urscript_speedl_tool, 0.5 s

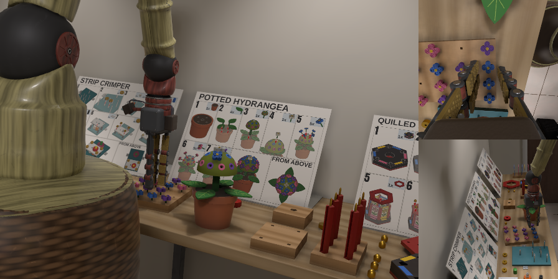R -111 336 1149, 0 100 -1, -32 -1 -95, 33. Base. Camera 412, 2 19 98, 100 -8 0

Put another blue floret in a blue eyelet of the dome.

speedl(in_tool([-0.001, -0.001, 0.035, 0.00, 0.00, 0.00]), a=5)
rq_move(192)
set_base([0.000, 0.000, 0.000])
